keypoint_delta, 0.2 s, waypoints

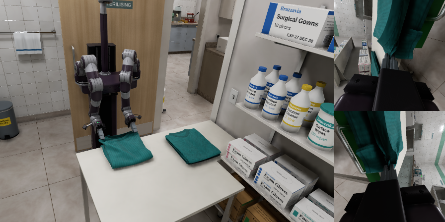R -342 972 1281, 47 37 -80, 18 -93 -33, 4. L -132 973 1403, 44 38 -81, -18 93 33, 4. Base. Camera 1815, 5 48 87, 99 -10 0

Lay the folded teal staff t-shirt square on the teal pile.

R499515502502491496500499500 L499515502501492497499500500 B500500500
